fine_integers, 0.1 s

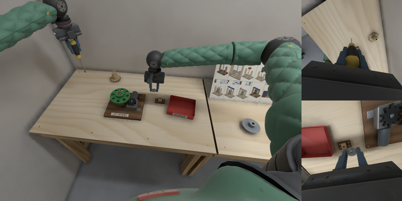R 699 -232 126, 0 0 -100, 41 91 0, 28. L 923 147 332, 0 0 -100, 47 -88 0, 29. Base. Head -18 49. Camera 141 -26 720, 61 -20 -76, -31 -95 0
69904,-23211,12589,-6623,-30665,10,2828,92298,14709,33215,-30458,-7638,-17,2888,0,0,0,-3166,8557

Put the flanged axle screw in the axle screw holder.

69398,-27348,9536,-6631,-30674,49,39,92246,14678,33232,-30472,-7639,-12,46,-4,-3,0,-3138,8541
